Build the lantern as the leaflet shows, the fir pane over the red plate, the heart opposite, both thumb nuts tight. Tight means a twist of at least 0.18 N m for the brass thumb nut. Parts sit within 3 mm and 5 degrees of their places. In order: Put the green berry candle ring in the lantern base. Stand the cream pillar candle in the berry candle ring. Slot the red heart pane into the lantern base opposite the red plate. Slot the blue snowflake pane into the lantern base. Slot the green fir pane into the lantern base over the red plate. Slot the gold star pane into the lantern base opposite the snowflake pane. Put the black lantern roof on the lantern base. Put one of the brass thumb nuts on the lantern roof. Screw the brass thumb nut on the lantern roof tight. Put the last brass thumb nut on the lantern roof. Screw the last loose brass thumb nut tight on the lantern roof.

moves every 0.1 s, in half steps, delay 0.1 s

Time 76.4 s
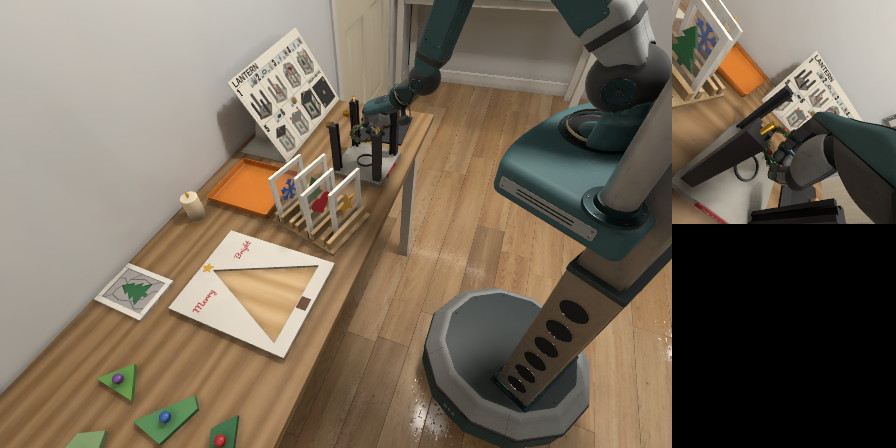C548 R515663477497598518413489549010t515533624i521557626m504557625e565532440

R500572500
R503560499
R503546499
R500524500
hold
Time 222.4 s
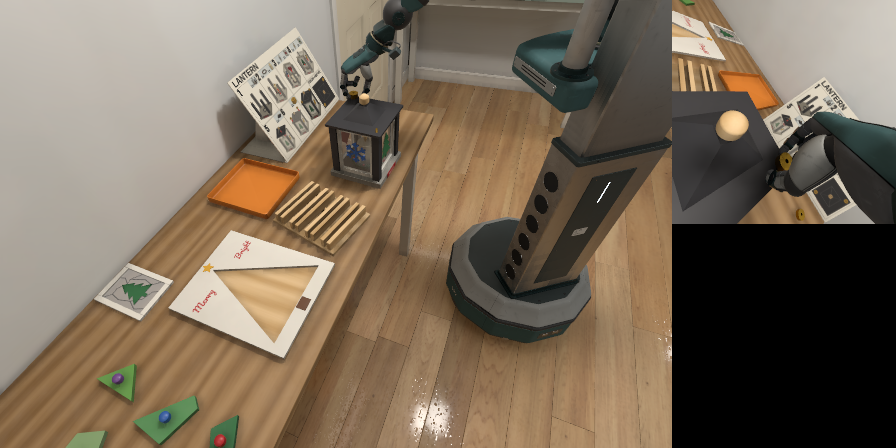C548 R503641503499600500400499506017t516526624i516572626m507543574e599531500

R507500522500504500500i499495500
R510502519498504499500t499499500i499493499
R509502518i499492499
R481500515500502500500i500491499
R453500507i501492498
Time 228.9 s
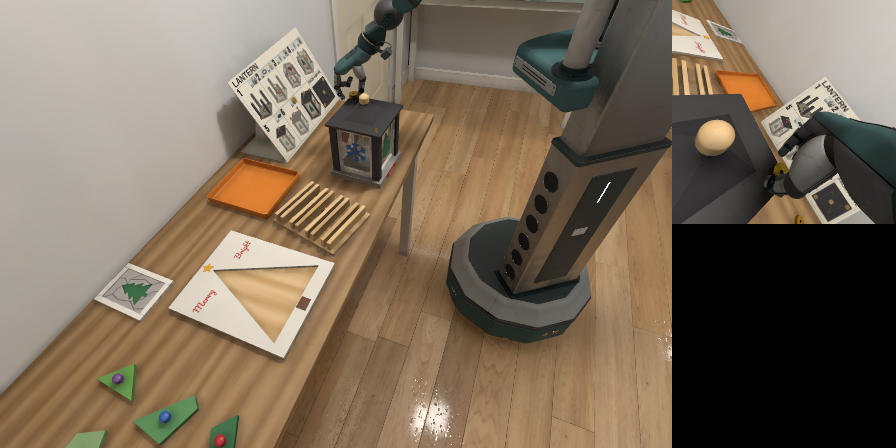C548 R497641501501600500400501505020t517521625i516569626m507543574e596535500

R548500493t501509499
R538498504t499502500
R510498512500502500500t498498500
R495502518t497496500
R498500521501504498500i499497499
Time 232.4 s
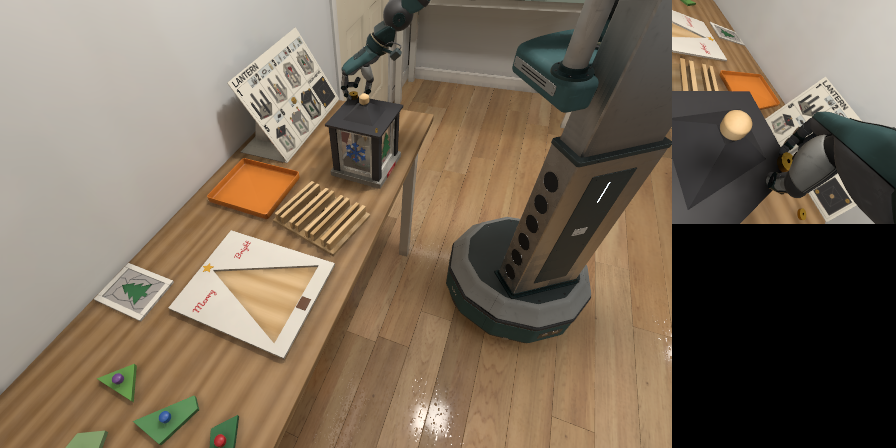C548 R503641502500600500400500506018t515524624i516571626m507543574e599532500

R504500522500504500500
R507500522i499495499
R512500520500504500500i500493499
R510500519i500492499
R481500515i501491499
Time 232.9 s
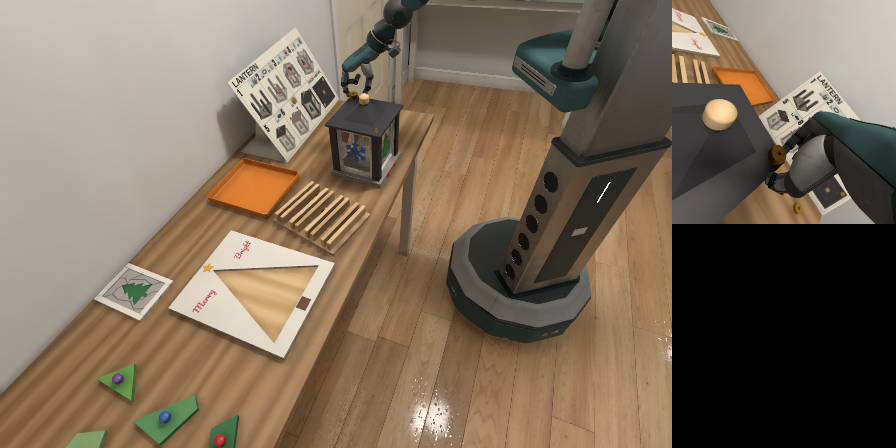C548 R504641507500600500400500509018t515524624i514572626m507543574e600531502

R453500507i501491499
R462500499i501497500
R492500489500498500500i500502500
R505498482t502504500i500504500
R503500481500498500500t504504500i500504500
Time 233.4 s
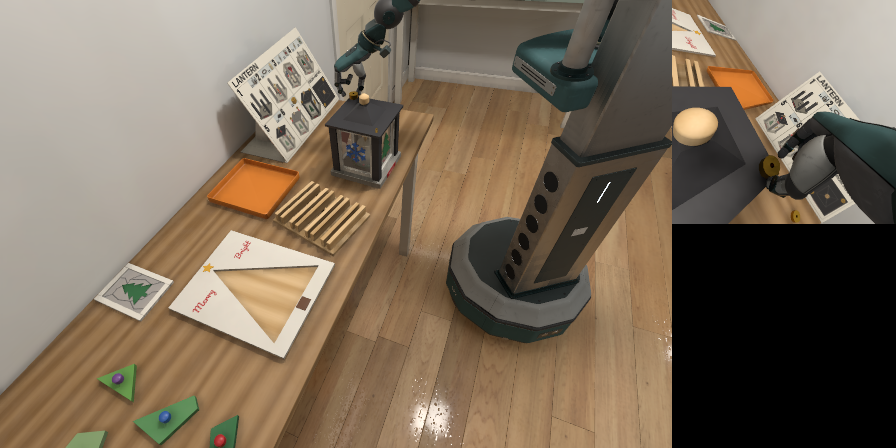C548 R498641506500600500400500508018t511522624i515566625m507543574e597535502

R498500481500498500500t505505500
R496500482500496500500t506506500
R491500482t507508500
R493500483t506509499
R520500488t504510499
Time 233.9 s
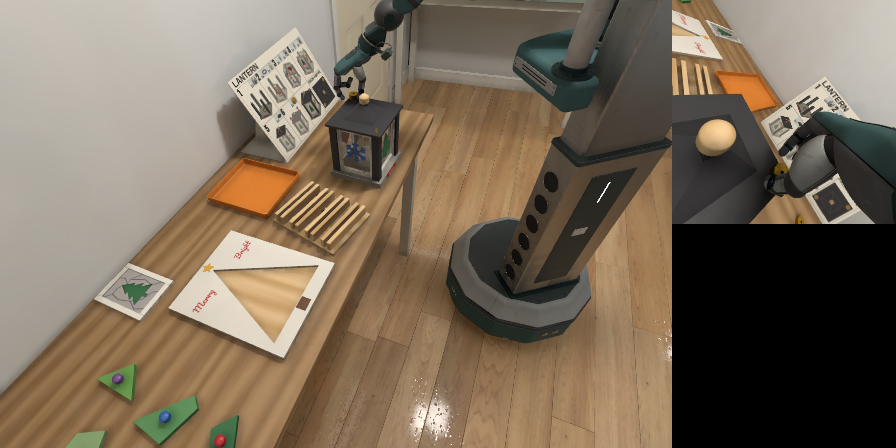C548 R497642501501600500400501506019t517522625i516569625m507543574e596535500

R547498495
R538498504t498501500
R510500512t497497500
R495502518500502500500t497496500
R498500521500504500500i499496500
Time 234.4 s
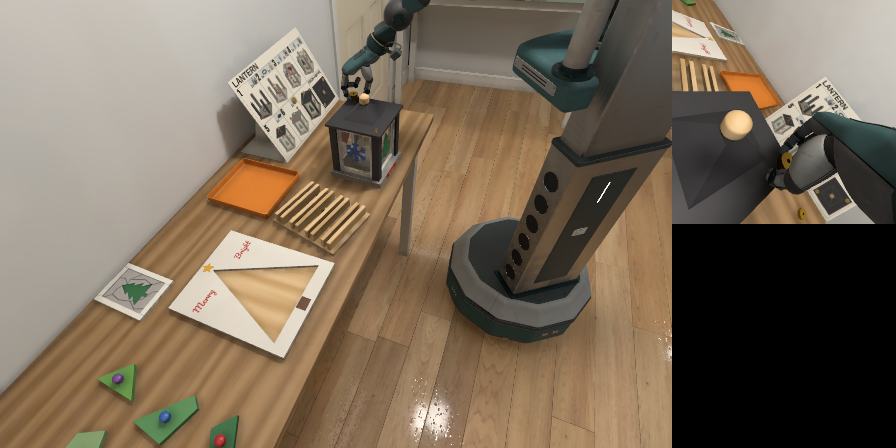C548 R503641502500600500400500506016t516527624i516571625m507543574e599532500

R504500522t499498500
R507500522500504500500i499495500
R510502519i499493499
R509502518501504498500i500491499
R482500513
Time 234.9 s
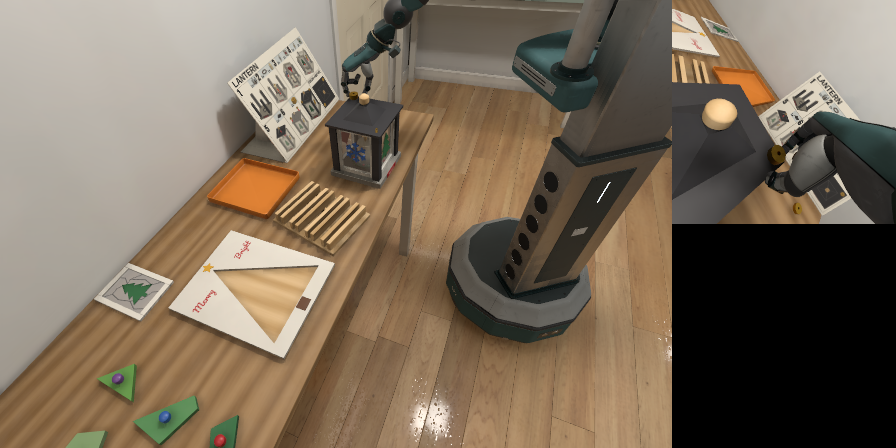C548 R504641507500600500400500509018t516525624i514572626m507543574e600531502

R453500507i501491499
R463500497500500500500i501498499
R490500488500498500500i500502500
R504498484i500504500
R503500481499498502500t504504500
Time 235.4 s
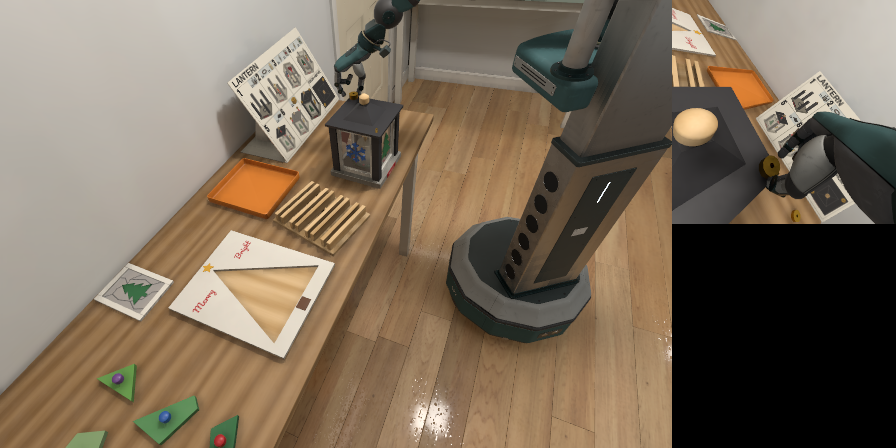C548 R498641506500600500400500508019t512521624i515567625m507543574e596535502

R498500481500496500500t505505500
R496500482
R491500482500498500500t506508499
R493500483499498502500t505509499
R520500488t504510498
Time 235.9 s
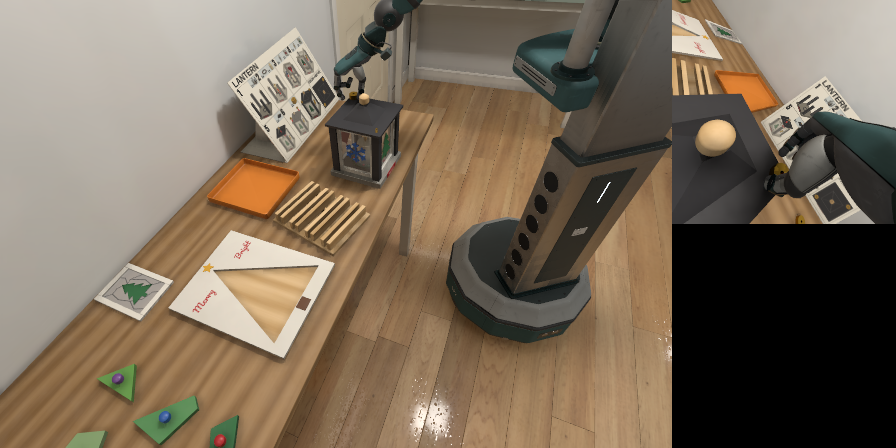C548 R497642501501600500400501506019t517522625i515568625m507543574e596535500

R548498493t502509498
R538498504t499502500
R510498512500502500500t497497501
R495502518t497496501
R498500521500504500500i499497500
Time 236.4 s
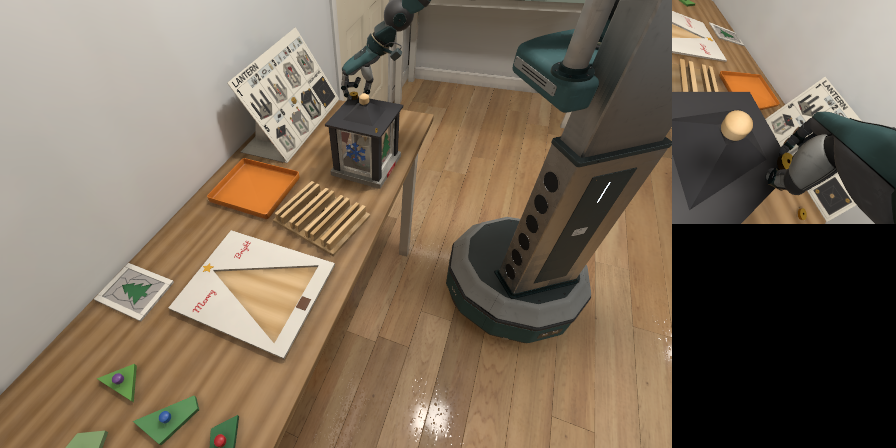C548 R503641502500600500400500506015t516527624i516570625m507543574e599532500

R503500524t499498500
R508500524501504498500i499496500
R510500523i499494499
R510500519500504500500i500492499
R495500509500502500500i501492498
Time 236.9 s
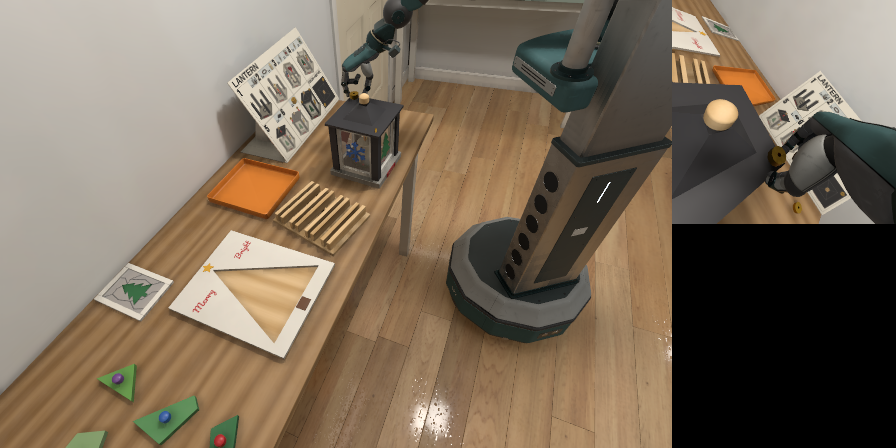C548 R504641507500600500400500509018t515525624i514572626m507543574e600531502

R479500498i501492498
R480502487500498500500i501493498
R491500482500496500500i500498500
R498498486i500502501
Ri500503501
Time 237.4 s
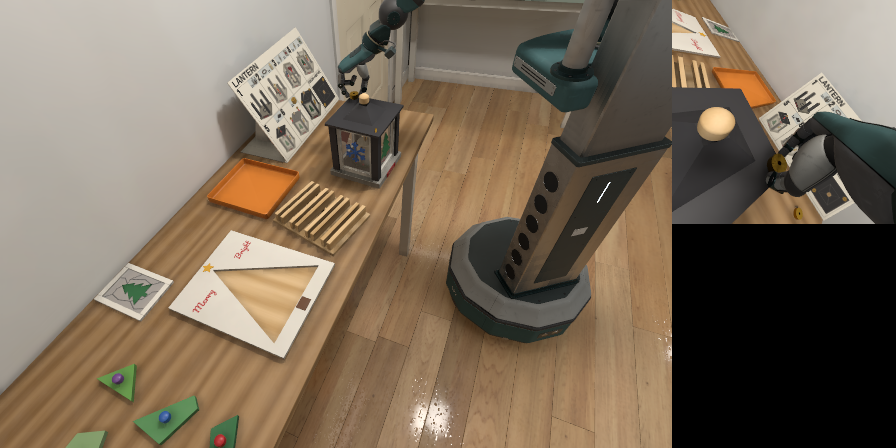C548 R501641504500600500400500507015t515525624i515566625m507543574e598533501

R500500500
Ri500502500
R500500500502498501500t500499500i500502500
R501500498508488502500
R502500496516476504500
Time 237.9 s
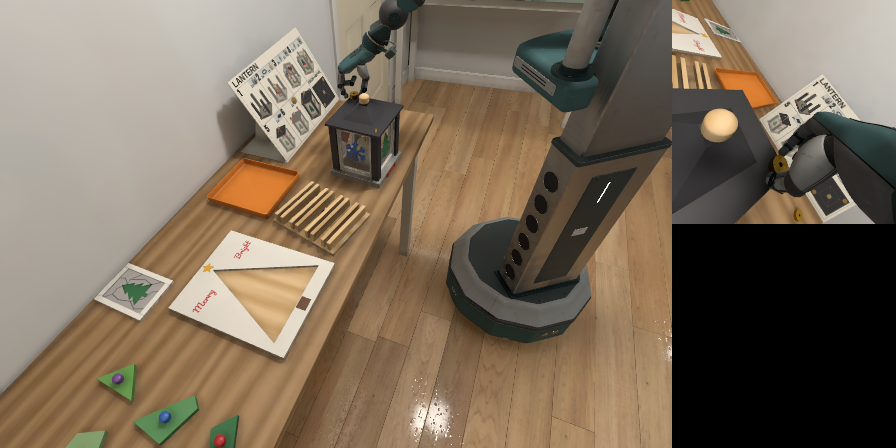C548 R501641504500600503400499504017t515524624i515569625m507543574e598533501

R504500497522472505500
R504500497522470505500
R504500497522472505500
R501500498522472505500
R504502497524472506500
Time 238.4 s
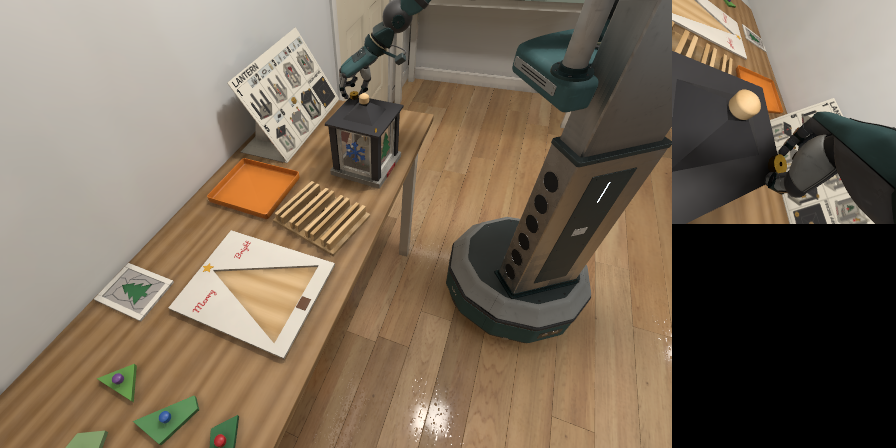C548 R501641504492597522403497476017t515524624i515570625m507543574e599532500

R504502497524472506500
R504500497524472506500
R504500497522474505500
R501500498514484503500
hold
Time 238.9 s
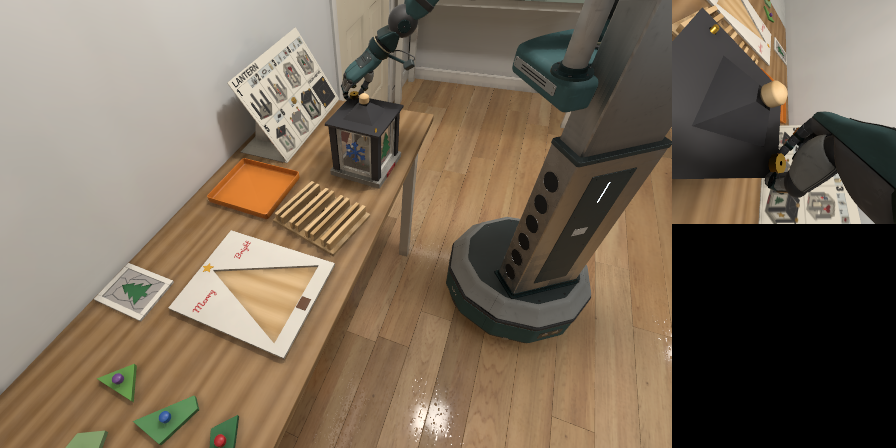C548 R501641504480591538411500455017t515524624i515570625m507543574e599531499

hold
Rt500505500i500496500
R503500499
Rt500505500i500496500
R500500500t500499500i500496500
R500500500498502499500t500501500i500499500
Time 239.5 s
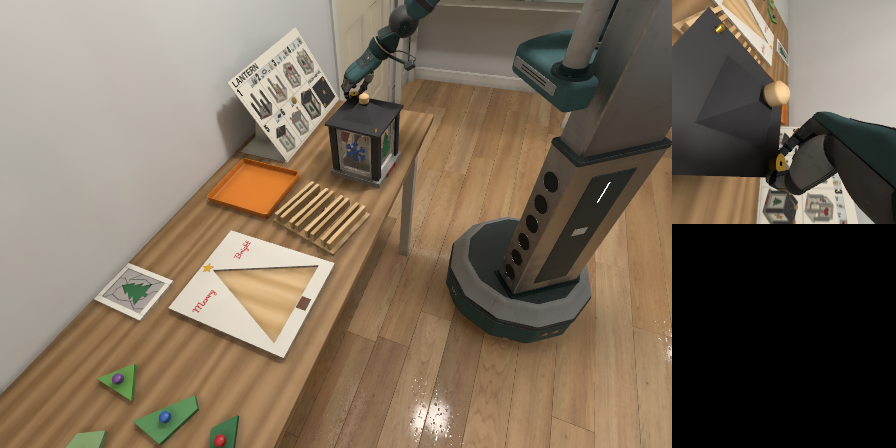C548 R501642504480591538411500454013t515527625i515566625m507543574e599531499

R499500502493508496500t502516496i502486496m500500499
R498498504486516493500t503531489i504473489m500500497
R496498503481522493500t505539482i507464482
R496498503481522493500m500500497
R498498504482522495500t505538482i507465482m500500497
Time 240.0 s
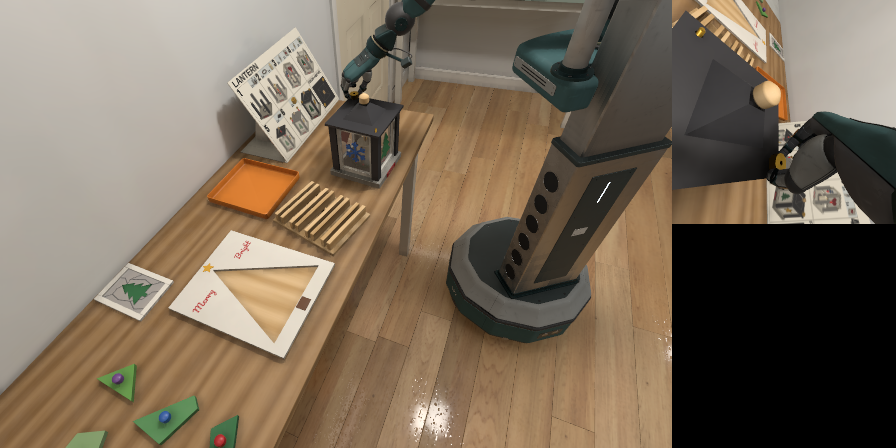C548 R501642505489595529406500466009t515530624i515563625m507543571e598532499

R498498504484522496500m500500497
R499498502490514497500m500500497
Rm500500497
hold
R499498502500500500500t508538482m500500497
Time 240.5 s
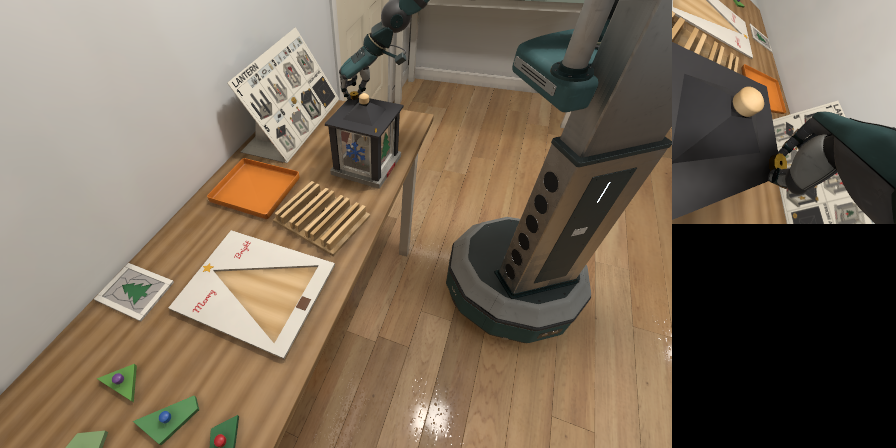C548 R501642505495598521403500478008t513530624i516563625m507543566e598533500

R499498502498502499500
R499498502492512498500
R498498504485520499500m500501498
R500498504481526497500
R500498504481528497500
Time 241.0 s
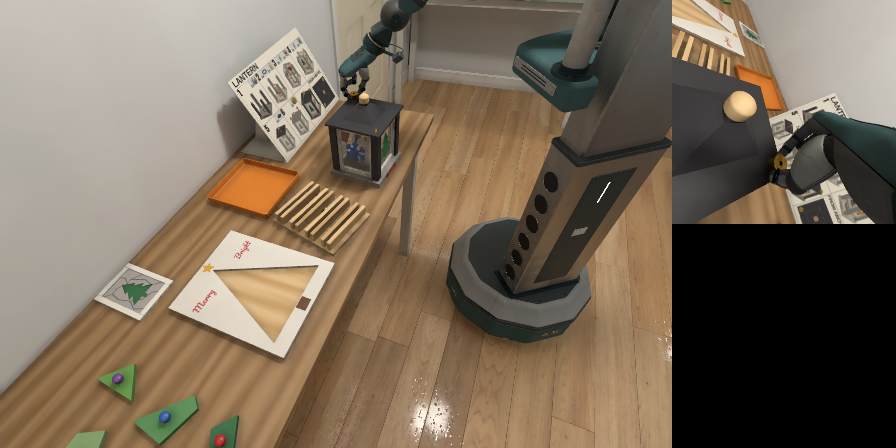C548 R501642505498599512400500490008t511530624i516563625m507544563e598533500

R499498506480528499500t511538482i506466483m500501499
R501498507482526500500
R500500504488516501500
hold
hold
